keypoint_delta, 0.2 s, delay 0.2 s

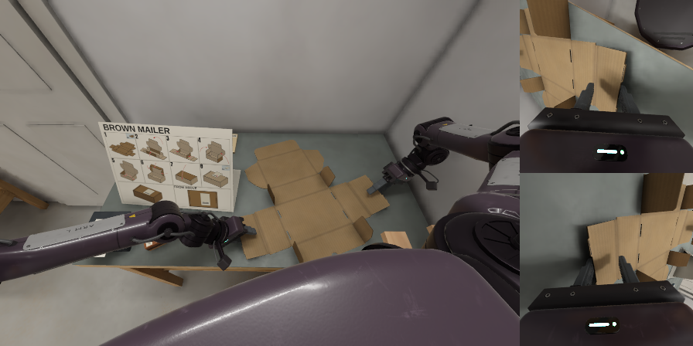R 424 639 373, -54 82 -20, -77 -58 -28, 45. L -44 639 207, 53 82 19, -77 57 -28, 46. Base. Head -20 54. Camera 672, 0 81 58, 100 0 0

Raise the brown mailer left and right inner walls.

R492480498494496499502500502 L507481503508496503500498500 B500500500
